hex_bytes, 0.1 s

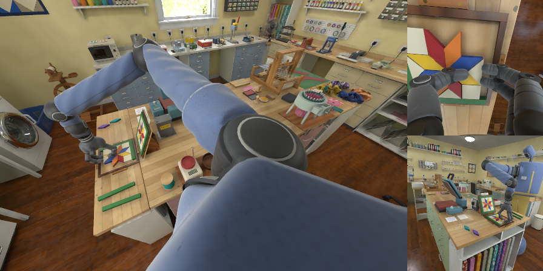R -587 698 455, 0 100 0, -89 0 -46, 23, tips 0 -24 159, 15 22 160, -15 21 161. Base. Head -63 47. Camera 721, 0 74 68, 100 0 0

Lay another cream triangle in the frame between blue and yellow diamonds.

7FB8027FB800800800DC38007E180B80081C80680081A808800800800800800
